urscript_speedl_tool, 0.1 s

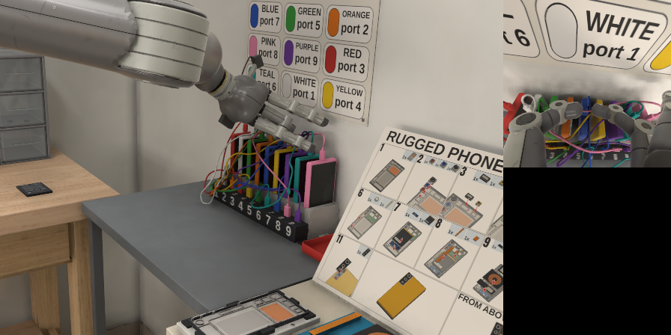R 77 279 1227, 70 57 43, 58 -9 -81, 13, tips 0 -19 158, 30 124 157, 0 17 160, -30 124 157. Base. Camera 473, 1 29 96, 100 -4 0

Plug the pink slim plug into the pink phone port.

speedl(in_tool([0.007, 0.003, 0.006, 0.00, 0.00, 0.00]), a=5)
rq_move(233)
set_thumb([0.000, 0.000, 0.000])
set_index([0.000, 0.000, 0.000])
set_middle([0.000, 0.000, 0.000])
set_ring([0.000, 0.000, 0.000])
set_base([0.000, 0.000, 0.00])
